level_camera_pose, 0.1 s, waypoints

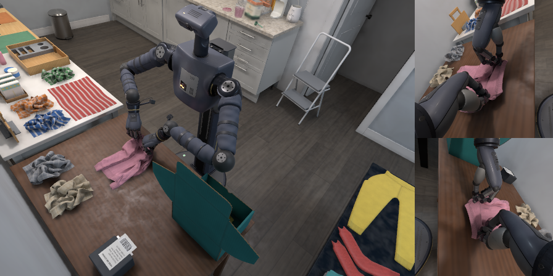R -271 1003 968, 4 100 1, 13 0 -99, 0, tips 13 45 123, 22 53 126, 4 58 124, -12 50 122, -28 51 110. L -188 1002 876, 0 100 6, 100 0 -4, 0, tips 12 -45 124, 22 -52 126, 5 -57 124, -13 -48 122, -27 -49 110. Base. Camera 1057, 8 71 70, 99 -11 0
R432751492504600501513500401000t500500500i500500500m500500500r500500500l500500500 L453751469500600506600500496000t500500500i500500500m500500500r500500500l500500500 B500500500

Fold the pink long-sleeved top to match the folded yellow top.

R434754493504600501513500401000t508538476i496473487m501492497r499499500 L454754470500600506600500496000t509461475i496527486m500508496
